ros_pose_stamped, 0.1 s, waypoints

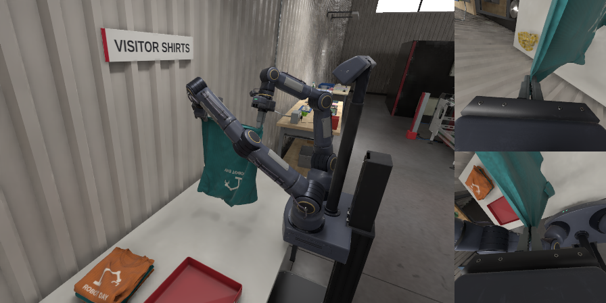R 336 117 574, -1 33 -95, -36 -88 -30, 4. L 614 134 566, 21 -63 -75, -20 73 -66, 3. Base. Camera -26 1124 889, 42 -82 -39, -88 -47 4
right_pose: {position: {x: 0.3364, y: 0.1167, z: 0.5742}, orientation: {x: -0.969, y: 0.182, z: 0.036, w: 0.162}}
right_gripper: {position: 0.0045}
left_pose: {position: {x: 0.6135, y: 0.1339, z: 0.5664}, orientation: {x: -0.129, y: 0.927, z: -0.347, w: 0.063}}
left_gripper: {position: 0.0030}
base: {forward: 0.0000, left: 0.0000, turn_left: 0.000}

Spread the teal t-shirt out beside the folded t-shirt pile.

right_pose: {position: {x: 0.3352, y: 0.1222, z: 0.5718}, orientation: {x: -0.964, y: 0.200, z: 0.040, w: 0.169}}
right_gripper: {position: 0.0062}
left_pose: {position: {x: 0.6127, y: 0.1393, z: 0.5702}, orientation: {x: -0.127, y: 0.926, z: -0.349, w: 0.070}}
left_gripper: {position: 0.0050}
base: {forward: 0.0001, left: -0.0004, turn_left: 0.000}
